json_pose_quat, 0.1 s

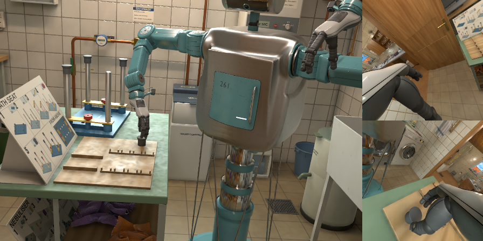R 269 -329 68, 0 1 -100, 52 85 0, 52, tips 15 13 125, 21 80 126, 4 80 125. L 354 360 474, 1 0 -100, -97 26 -1, 96, tips 15 12 123, 21 -106 124, 4 -106 125. Base. Camera 1266 641 610, -75 -58 -33, -63 77 8
{"right": {"position": [0.269, -0.329, 0.068], "rotation": [0.002, -0.270, -0.963, -0.003], "gripper": 0.052, "thumb": [0.015, 0.013, 0.125], "index": [0.021, 0.080, 0.126], "middle": [0.004, 0.080, 0.125]}, "left": {"position": [0.354, 0.360, 0.474], "rotation": [0.002, -0.609, 0.793, -0.002], "gripper": 0.096, "thumb": [0.015, 0.012, 0.123], "index": [0.021, -0.106, 0.124], "middle": [0.004, -0.106, 0.125]}, "base": [0.000, 0.000, 0.000]}

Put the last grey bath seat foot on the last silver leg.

{"right": {"position": [0.269, -0.329, 0.054], "gripper": 0.053}}
